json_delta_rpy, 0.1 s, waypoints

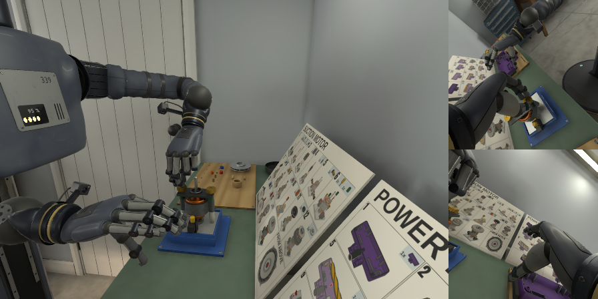R 413 -123 126, 76 11 -64, 65 -3 76, 96, tips 15 -12 123, 21 106 124, 4 106 125, -13 107 122, -28 104 102. L 386 81 144, 0 1 -100, 15 99 1, 9, tips 15 -35 124, 24 -59 125, 6 -59 125, -10 -40 66, -21 -39 60. Base. Camera 561 -421 372, -12 95 -28, 99 12 -1

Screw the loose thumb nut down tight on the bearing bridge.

{"right": {"position": {"x": 0.4, "y": -1.0, "z": -0.5}, "rotation": {"roll": 0.0, "pitch": 0.1, "yaw": 0.0}, "thumb": {"thumb_x": 0.0, "thumb_y": 0.1, "thumb_z": 0.0}, "index": {"index_x": 0.0, "index_y": -0.1, "index_z": 0.0}, "middle": {"middle_x": 0.0, "middle_y": -0.1, "middle_z": 0.0}, "ring": {"ring_x": 0.0, "ring_y": -0.1, "ring_z": 0.0}, "little": {"little_x": 0.0, "little_y": -0.1, "little_z": 0.0}}, "left": {"position": {"x": -0.7, "y": -2.2, "z": 0.8}, "rotation": {"roll": -0.5, "pitch": 0.2, "yaw": 30.0}, "thumb": {"thumb_x": -0.5, "thumb_y": 1.0, "thumb_z": -0.2}, "index": {"index_x": -0.2, "index_y": 0.0, "index_z": 0.7}, "middle": {"middle_x": -0.1, "middle_y": -0.4, "middle_z": 0.7}, "ring": {"ring_x": 0.0, "ring_y": 0.0, "ring_z": -0.4}, "little": {"little_x": 0.2, "little_y": 0.0, "little_z": 0.1}}, "base": {"forward": -0.1, "left": 0.0, "turn_left": 0.0}}
